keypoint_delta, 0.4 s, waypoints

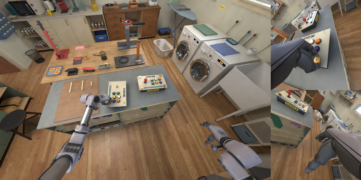R 459 661 81, 0 100 0, 20 0 98, 96, tips 15 -12 123, 26 105 124, 5 106 125, -16 106 122, -40 102 103. L -259 780 354, -1 100 0, -77 -1 -64, 17, tips 14 -30 124, 22 -63 125, 5 -60 125, -12 -43 56, -28 -40 51. Base. Head 11 57. Camera 855, 0 84 54, 100 0 0

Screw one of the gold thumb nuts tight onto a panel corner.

R501500499499499500500500500 L501500499507500528494500473t504475491i499516494m500511495r500501500l500500500 E499500
